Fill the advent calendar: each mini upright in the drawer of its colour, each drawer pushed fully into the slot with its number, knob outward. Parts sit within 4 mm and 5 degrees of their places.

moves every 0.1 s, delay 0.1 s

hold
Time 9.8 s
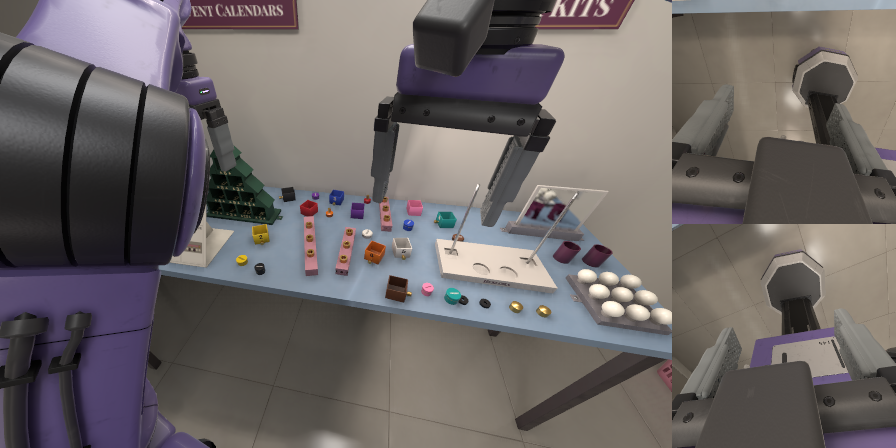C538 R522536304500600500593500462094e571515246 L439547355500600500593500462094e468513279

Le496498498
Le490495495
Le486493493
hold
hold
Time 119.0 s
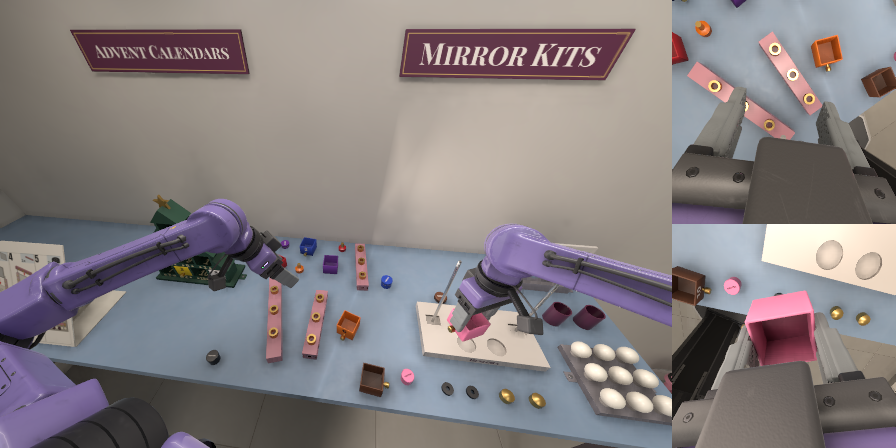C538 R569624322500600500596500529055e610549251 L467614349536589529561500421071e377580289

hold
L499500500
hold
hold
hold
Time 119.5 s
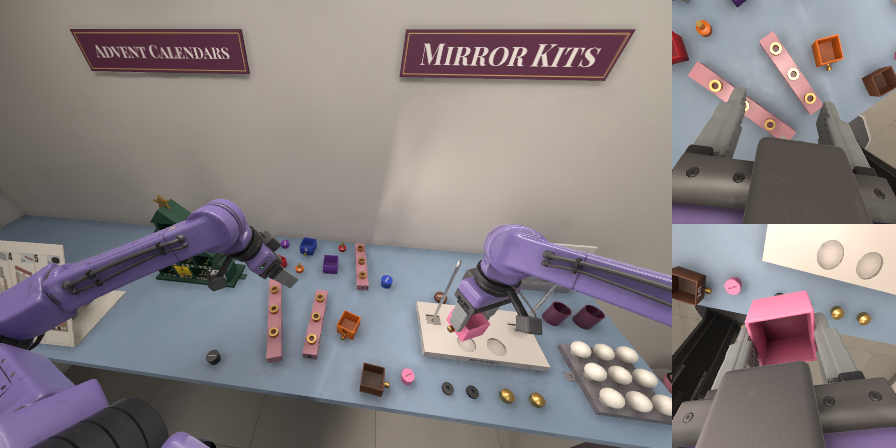C538 R569624322500600500596500529055e610549252 L467614349537589529561500421071e377581289

hold
hold
R500505500e500505500 L500505500e500505500
R500512500e500512500 L500512500e500513500
R500522500e500521500 L500522500e500521500
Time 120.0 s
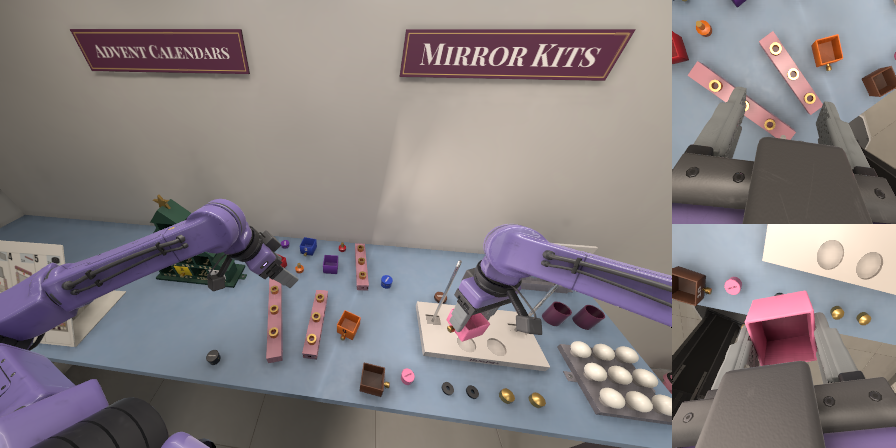C538 R569624322500600500596500529055e610550252 L467615349537589529561500421071e377581289

R500529500e500527501 L500529500e500526499
R500533500e500529501 L500533500e500528499
R500530500e500528500 L500530500e500528500
R500530500e500528500 L500530500e500529500
R500528500e500528500 L500528500e500528500
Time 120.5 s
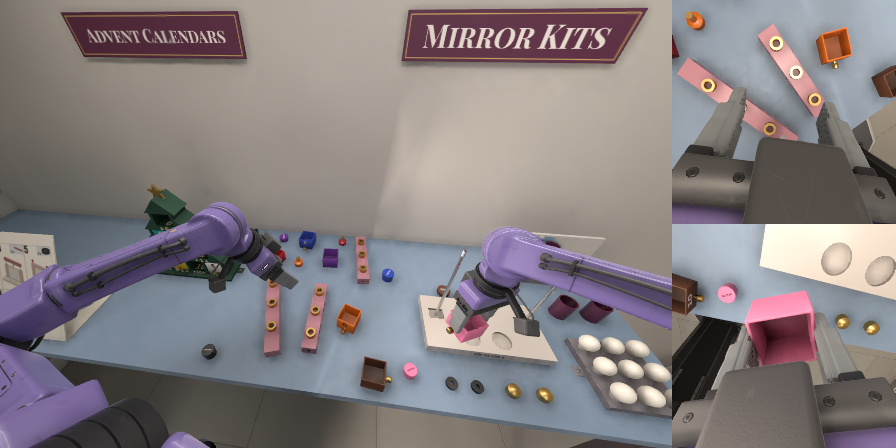C538 R569626322500600500596500529055e610551252 L467616349537589529561500421071e377582289

R500527499e500528500 L500527500e500528500
R500526500e500528499 L500527500e500528500
R500523500e500527499 L500523500e500528501
R500516500e500521499 L500516499e500521501
hold
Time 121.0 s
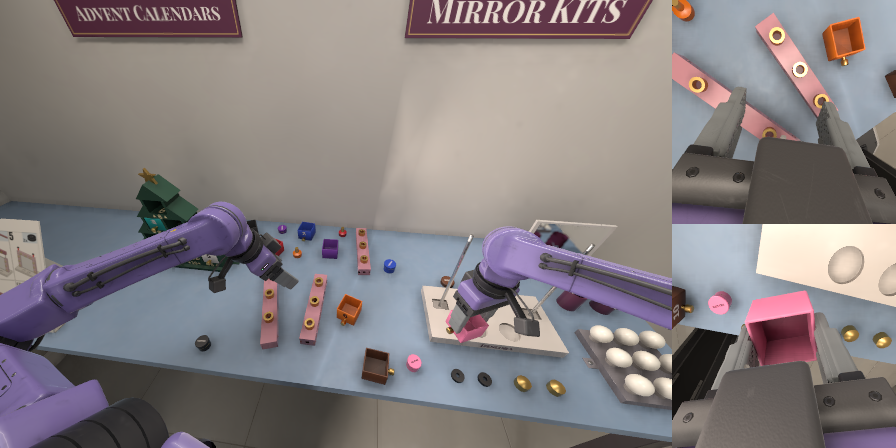C538 R569625322500600500596500529055e610550252 L467615349537589529561500421071e377582289

hold
hold
hold
hold
R500501500500498500500
R498501500500496500500
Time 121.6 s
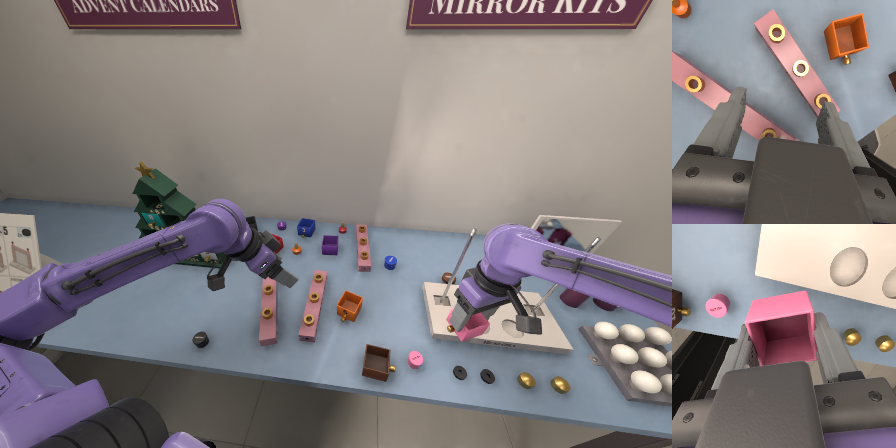C538 R569624322500600500596500530055e610549252 L467614349537589529561500421071e377580289

R495502501500491500500 L500500500
R492504502500487500500
R486506504500482500500
R480509506500479500500
R473512508500477500500
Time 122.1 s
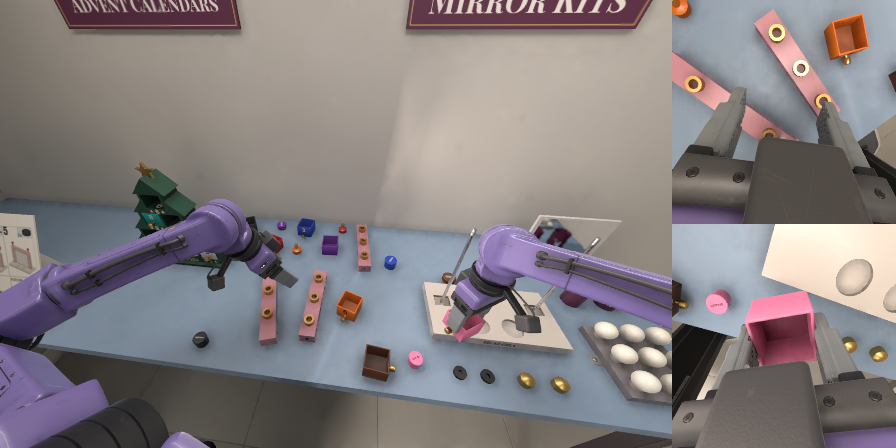C538 R566625323500600500589500545055e609551255 L467614349537589529561500421071e377581289

R468514509500477500500e487513522
R466515510500477500500
R466515510500477501500
R468514509500477501500
R469513509501477501500
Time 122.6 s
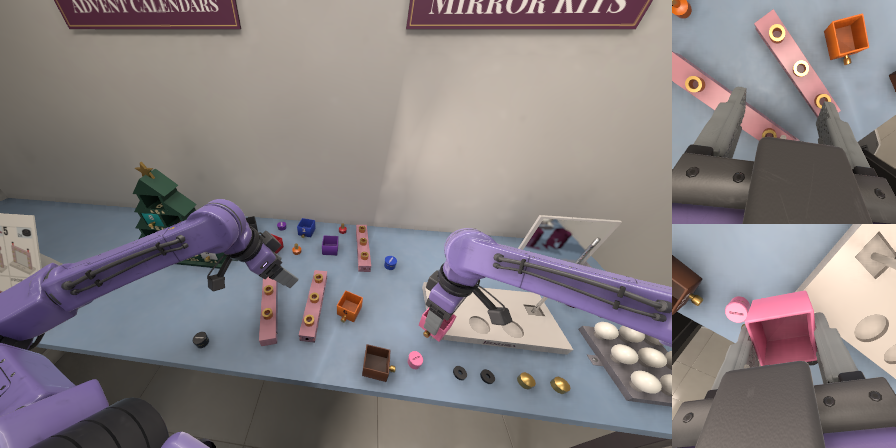C538 R553631327500600499570500572055e602556264 L467615349537589529561500421071e377581289

R471512508501477500500e484514518
R472511508501477500500e484515517
R473511508500477500500e484515516
R475511507500478500500e484514515
R477511507500480500500e485513513
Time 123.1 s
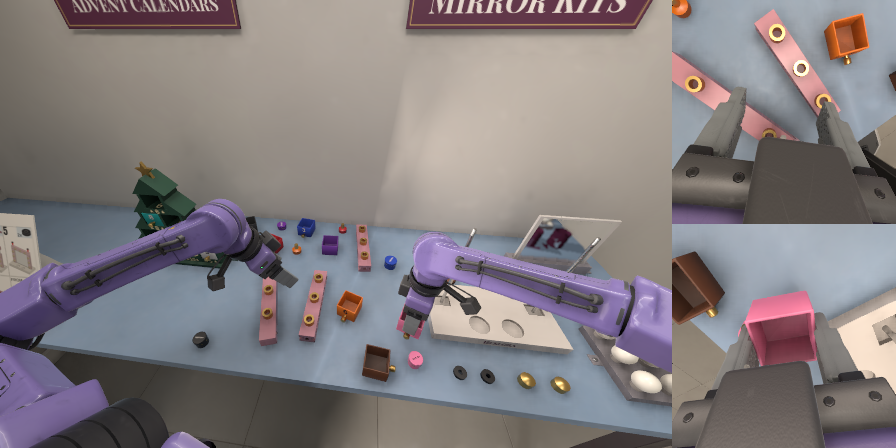C538 R541636331500600500542500591055e595561271 L467614349537589529561500421071e377580289

R481511505501482500500e488514511
R485512504501484500500e490513509
R488512504501486500500
R492514502500488500500
R495515502500491500500
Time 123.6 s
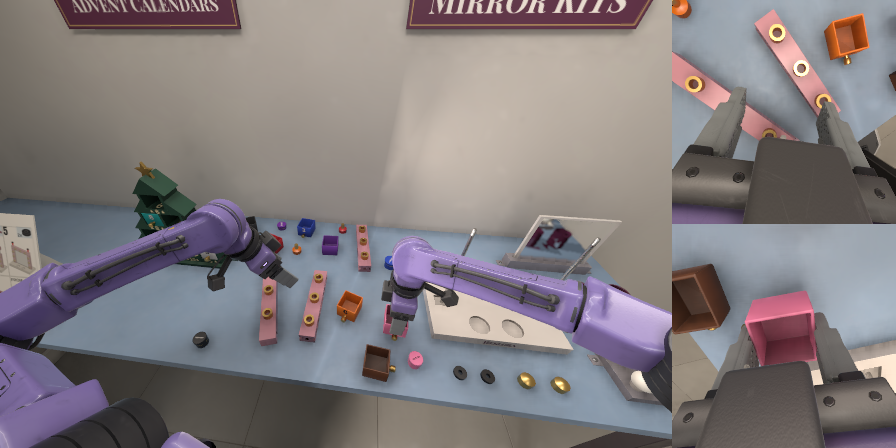C538 R534641333500600500519500598055e591567275 L467614349537589529561500421071e377581289

R497517500
R499517500
R500515500
R500511500
R500506500
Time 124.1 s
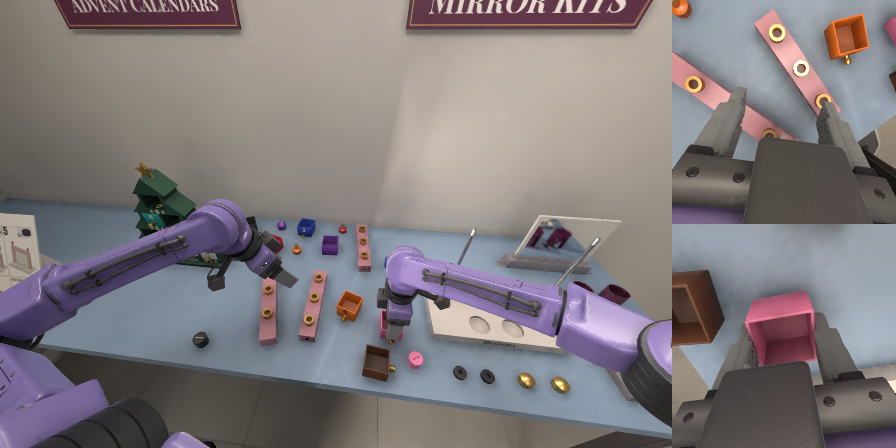C538 R533648333500600500513500599055e590570276 L467614349537589529561500421071e377580289

hold
hold
R500500500500499500517
hold
hold
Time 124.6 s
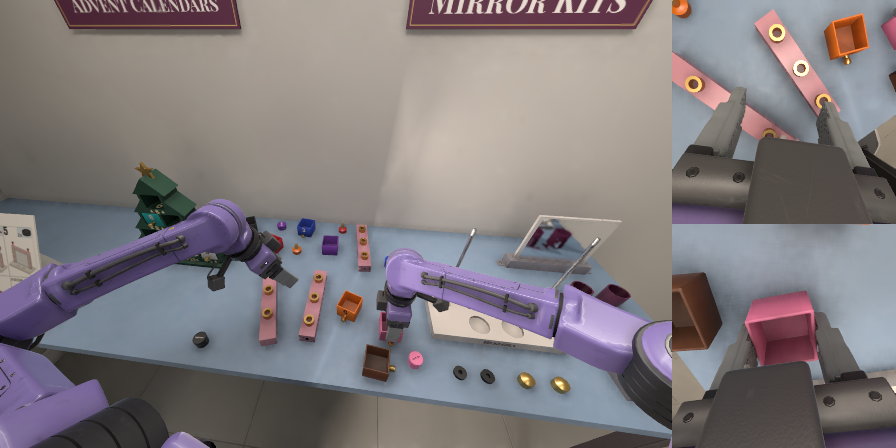C538 R533649333500600500512500599072e590570276 L467614349537589529561500421071e377581289

hold
R500499500
R500493500
R500486500
R500480500e503492497
R500479499
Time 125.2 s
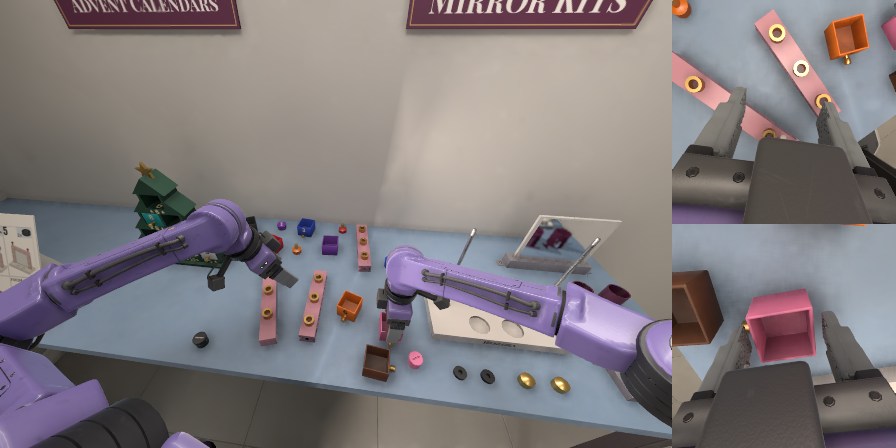C538 R533645333500600500512500599072e590568276 L467614349537589529561500421071e377581289

R500485499
hold
R500497500
hold
hold
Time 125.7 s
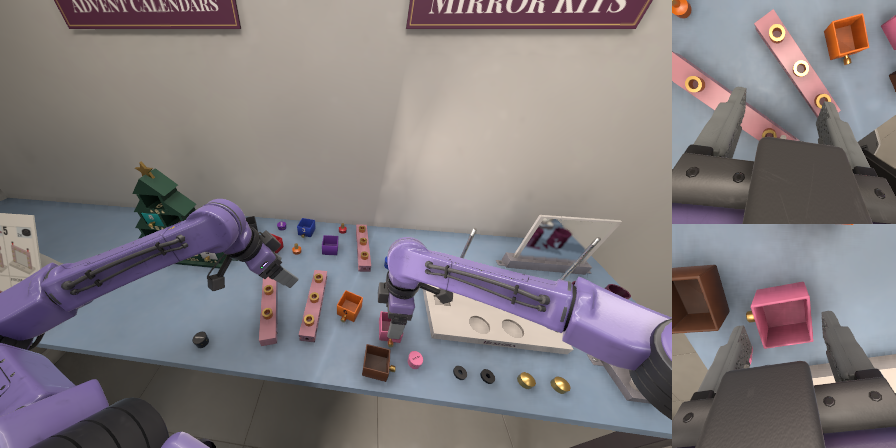C538 R533641333500600500512500599072e590567275 L467614349537589529561500421071e377580289

hold
R502496496500501500500
R503491491
R506481483500503500500
R509471476500505500500
R512461467500509500500e523472477
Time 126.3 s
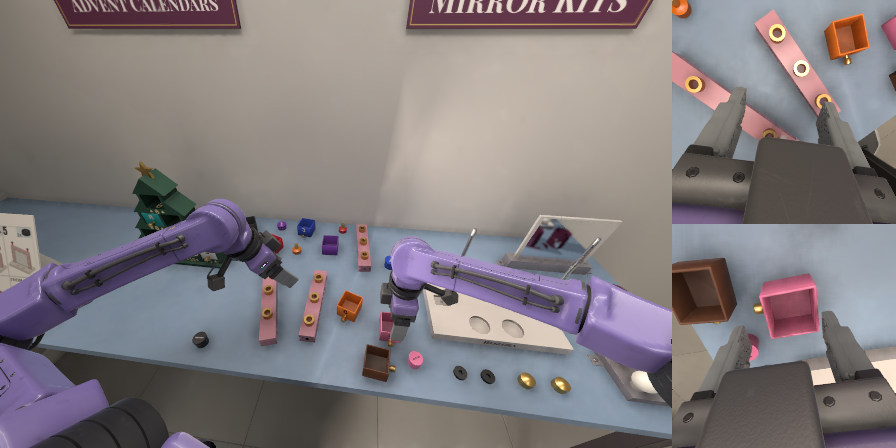C538 R534636329500600500515500599072e594562272 L467614349537589529561500421071e377580289

R514455461500512500500e525468471
R514451458499516500500e525465466
R515449456499519500500e522463463
R515449456499522500500e519463460
R515449455499523500500e517464456
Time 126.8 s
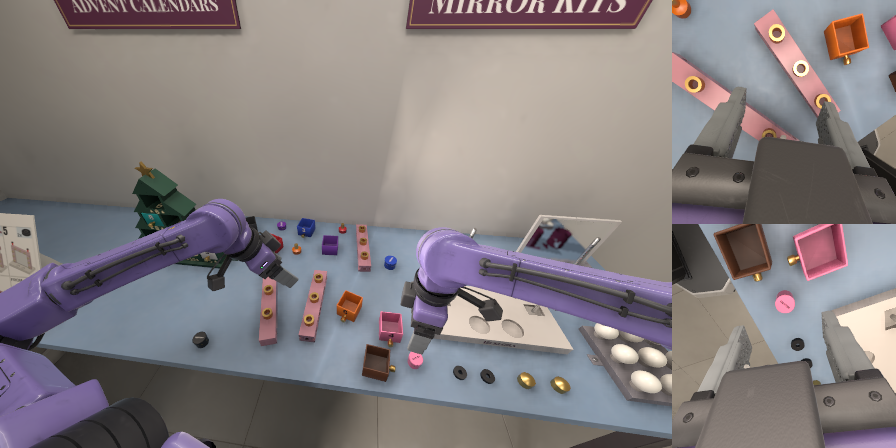C538 R540616312500600501537499593072e604548258 L467614349537589529561500421071e377581289

R515449455499523500500e515466454
R515449455499523500500e513469451
R515449456499523500500e511472450
R515449456499522500500e508476448
R515449456499520500500e507479448
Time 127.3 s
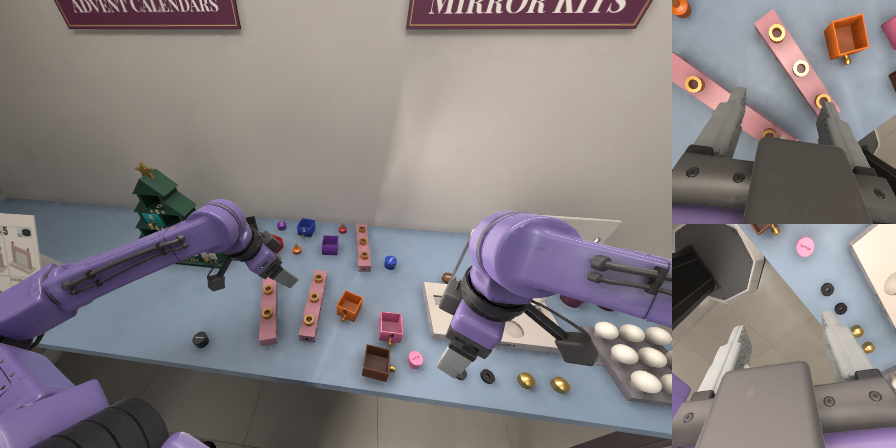C538 R546595294500600501565499576072e610535238 L467614349537589529561500421071e377581289

R515450456499518500500e505484449
R514453460499514500500
R512459464499510500500
R509468473499506500500
R506478481
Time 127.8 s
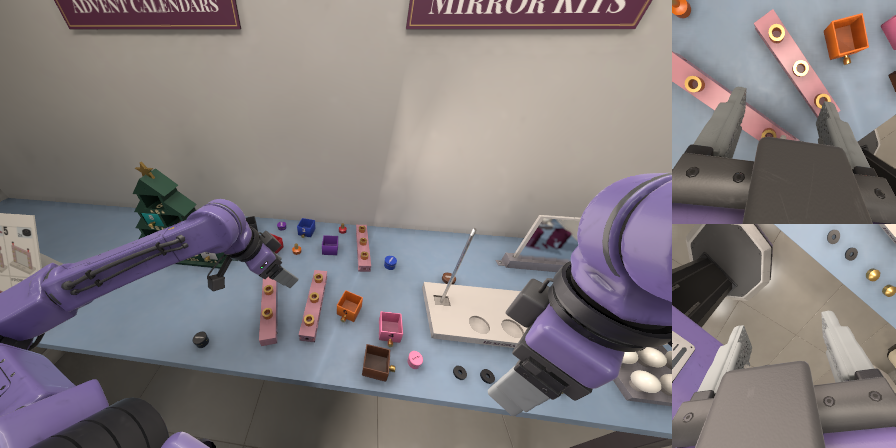C538 R552577278500600501578500562072e612531219 L467614349537589529561500421071e377581289

R503488490
hold
hold
hold
hold
hold
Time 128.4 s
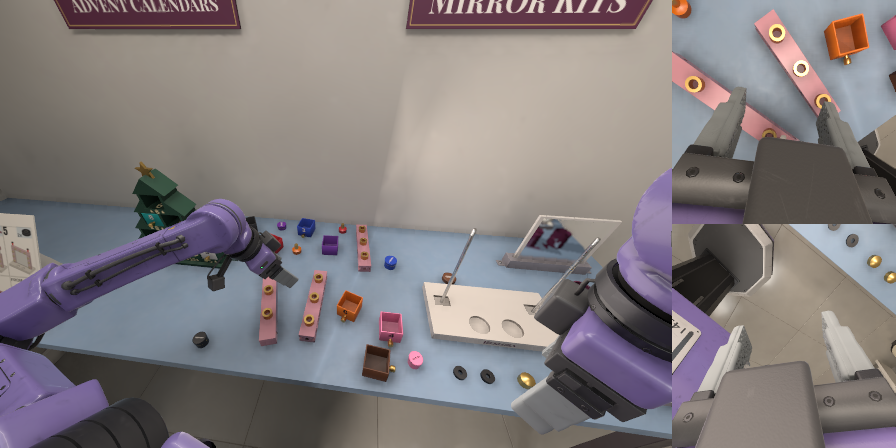C538 R553574276500600500579500562072e611530216 L467614349537589529561500421071e377581289

L501500502499498501500
L502499504498497503500
L505498507497495504500
R501500500 L508497509496493505500
L512497510495491506500
L518496510494490507500e524466531
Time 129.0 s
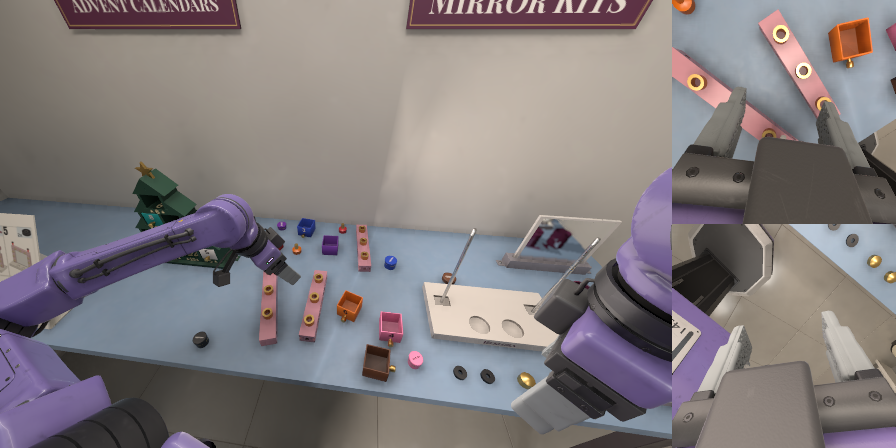C538 R553574276500600500579500562072e611530216 L469614351531591527566500425071e381573296

L525495509494489508500e530466535
L534496507494488508500e539466539
L544497504495488507500e547467540
L553499499495488507500e556471541
L561501492495488506500e563474539
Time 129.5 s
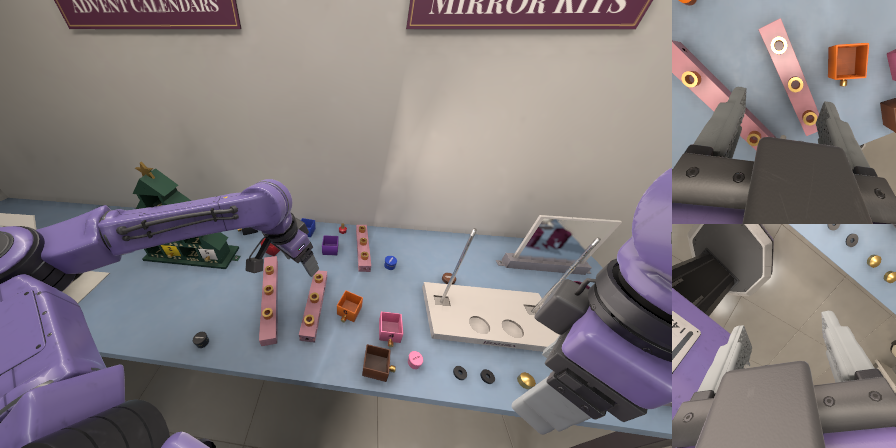C538 R553574276500600500579500562072e612530216 L481612355516596523577502437071e397558312

L568503484494488505500e569480536
L573507475494489504500e573487532
L575510466493490503500e575492526
L575512458493491502500e575499521
L572513452492491502500e573504515
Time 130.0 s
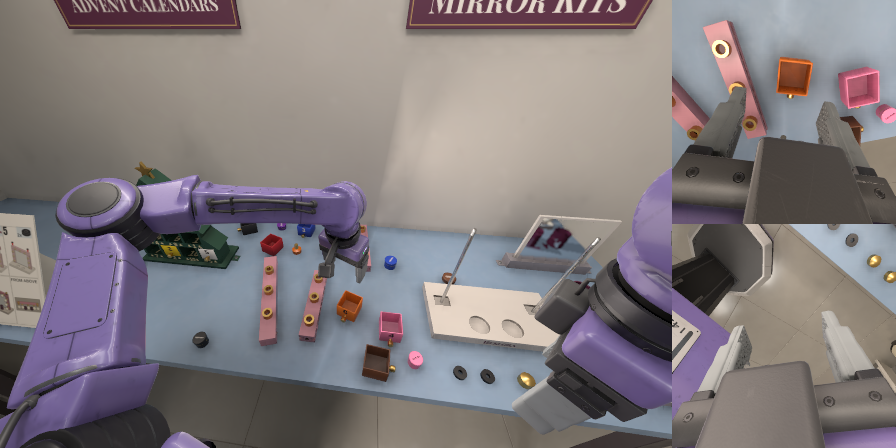C538 R553574275500600500579500562072e611530216 L510615346505599516587503450071e428552325

L567514447492492502500e569507509
L560514445492493501500e563510504
L551513447493494501500e555510500
L542511451493495501500e546512498
L533508458494496500500e536510497
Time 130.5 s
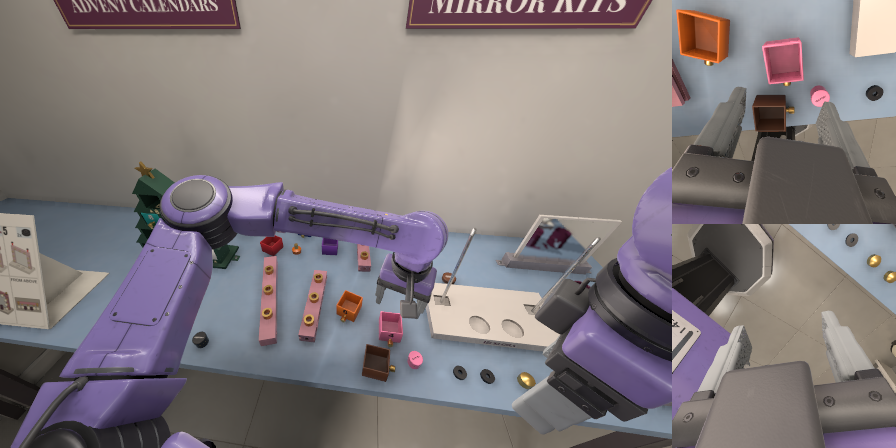C538 R553574276500600500579500562072e611530216 L536620325501600505591502460071e454556327

L523506467495497500500e526508497
L515503479e516506498
L507502489
hold
hold
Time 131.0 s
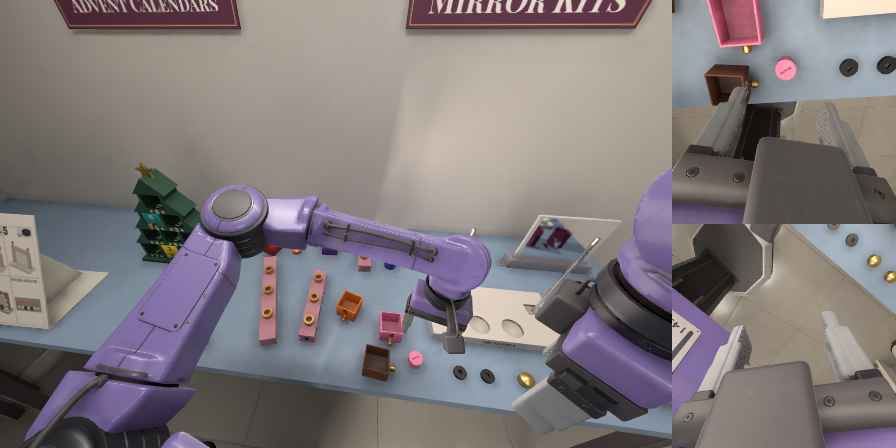C538 R553574276500600500579500562072e611530216 L544622314500600500593500463071e461558326

hold
L500504500500500500485
L500510500
L500520500
L500529500e503518504
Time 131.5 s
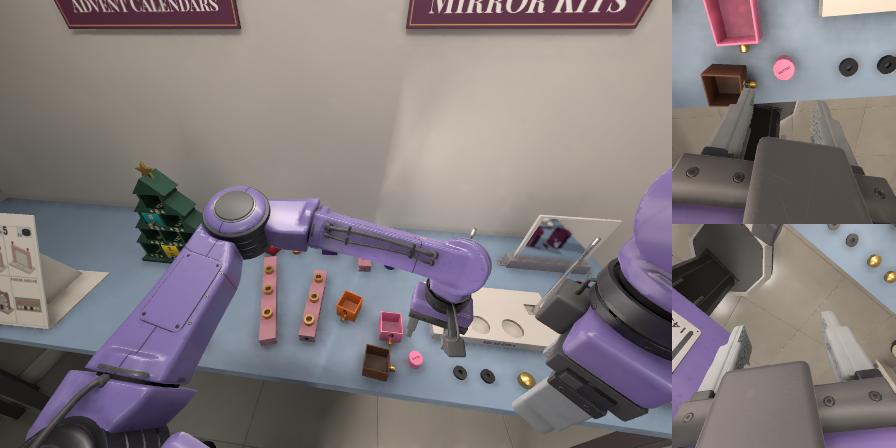C538 R553574276500600500579500562072e611530216 L544625314500600500593500463056e462559326

L500536500
L500537500
L500531500
L499522500
hold
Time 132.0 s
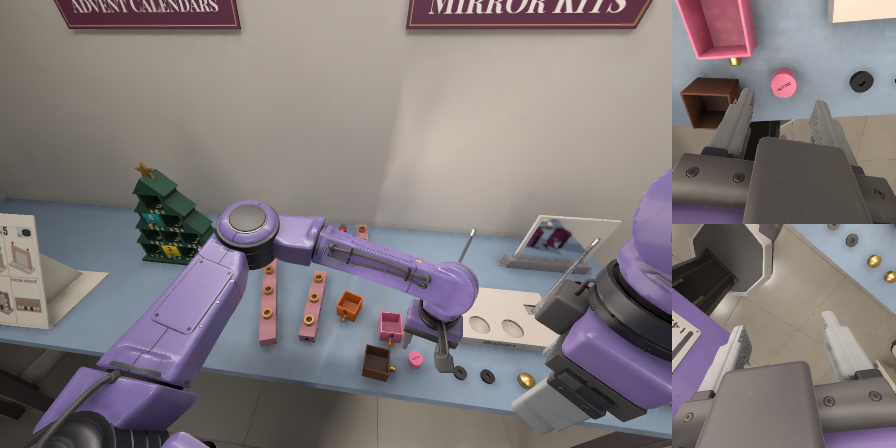C538 R553574275500600500579500562072e611530216 L544639314500600500593500463056e463567327

hold
L500501500
hold
hold
L500505500
L500511499e501509501
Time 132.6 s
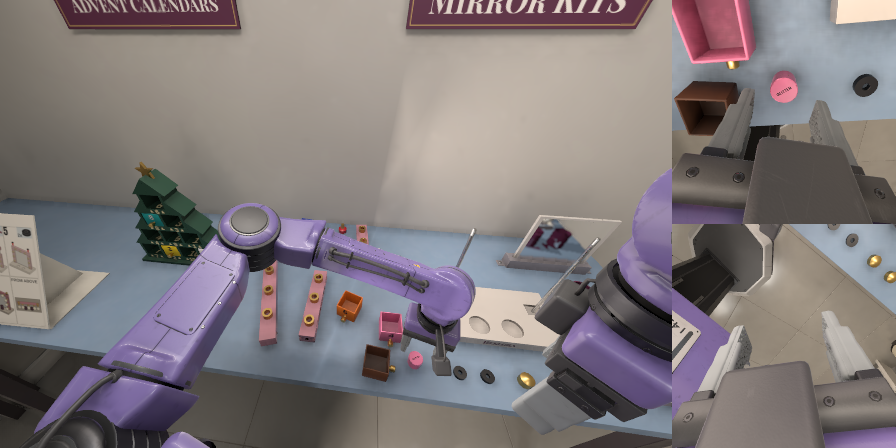C538 R553574276500600500579500562072e611530216 L544640314500600500593500463056e463567327

L500520499e503514501
L500526500e503517501
L500524500
L500518500
L500509500
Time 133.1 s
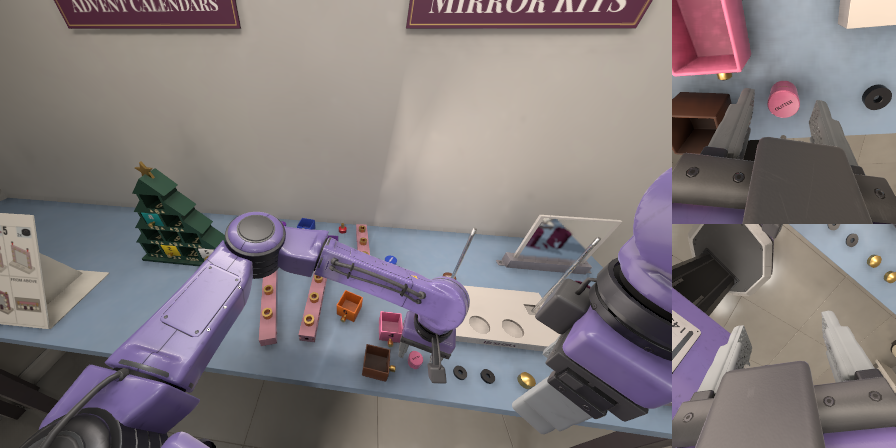C538 R553574275500600500579500562072e611530216 L544649314500600500593500463056e464572328

hold
hold
hold
L500500500500500500471
hold
hold
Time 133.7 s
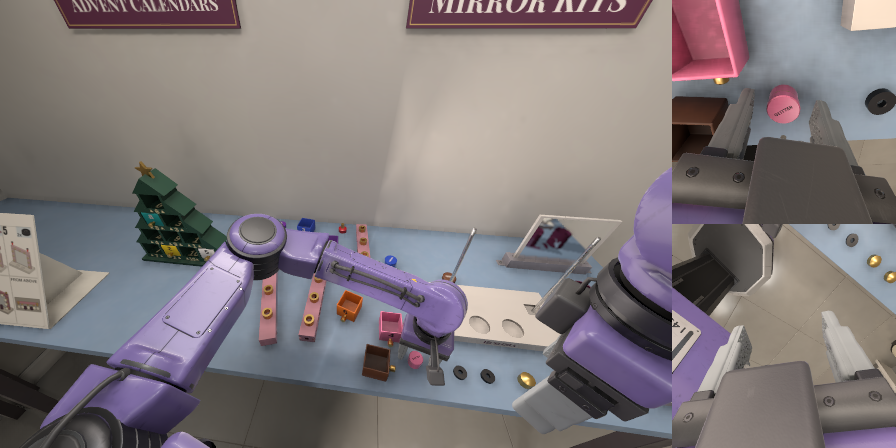C538 R553574276500600500579500562072e611530216 L544650314500600500593500463039e464573328

hold
hold
L500495500
L500488500
L499475501500499500500e496487500
L497465504500498500500e493482500
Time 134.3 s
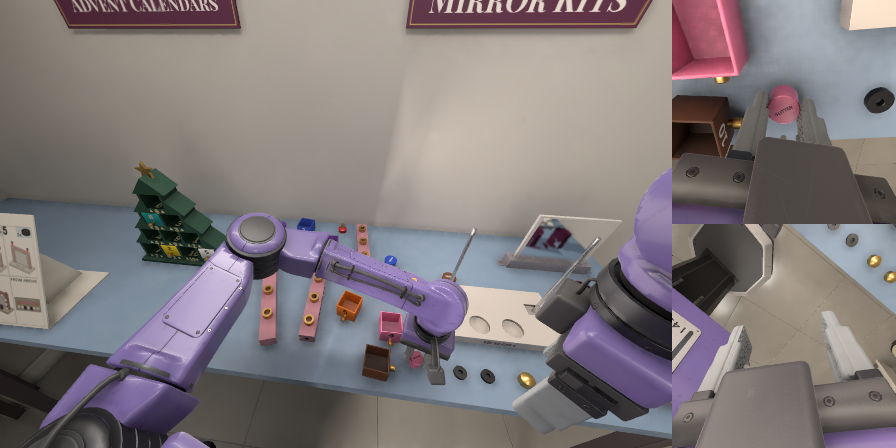C538 R553574276500600500579500562072e611530216 L544648314500600500593500463031e464571328

L492461512500495500500e487480501
L486464521500491500500
L479475531499488500500
L475485538499485501500
L476495540500486501500e475499504
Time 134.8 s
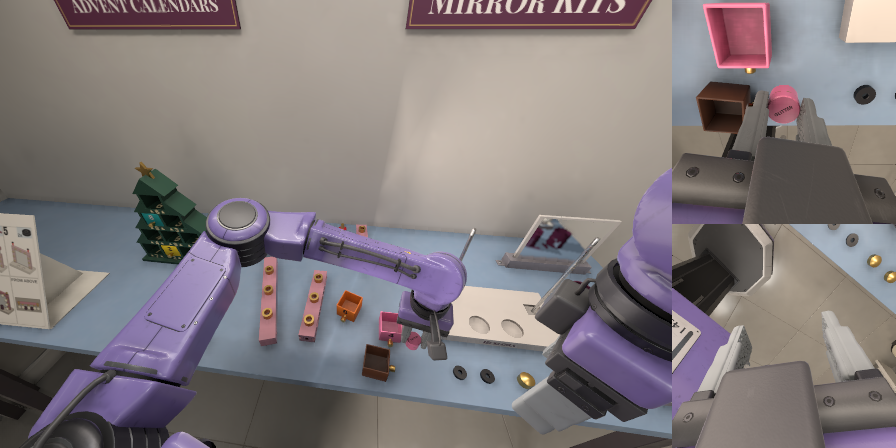C538 R553574276500600500579500562072e611530216 L539634321500600500596500473031e455564329

L481501536500488501500
L488505526500492500500
L493507515500495500500
L497506507
hold
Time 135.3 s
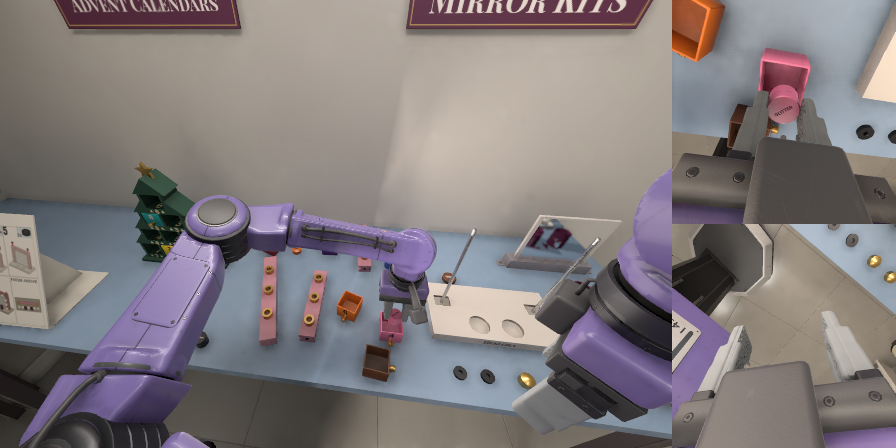C538 R553574275500600500579500562072e611530216 L533635333500600499599500486031e450565329

hold
hold
L500504499500499500500
L500509499
L500515499
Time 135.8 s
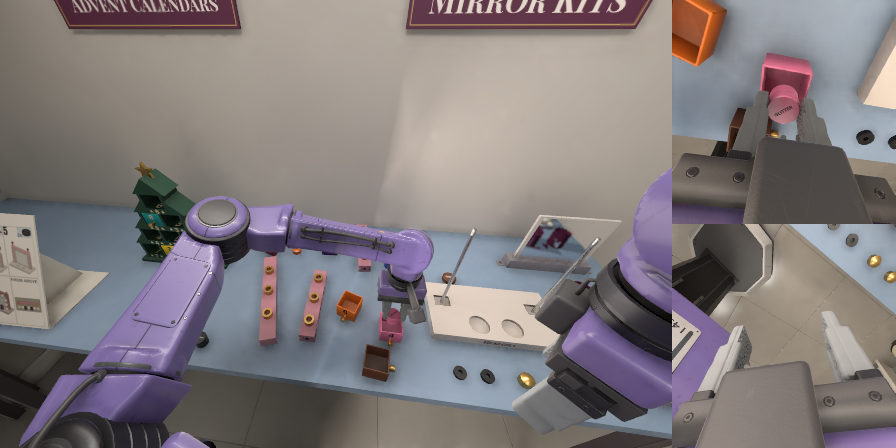C538 R553574276500600500579500562072e611530216 L533637333500600499599500488031e450566330

L500518500
L499517500
L499513500
L500507500
hold
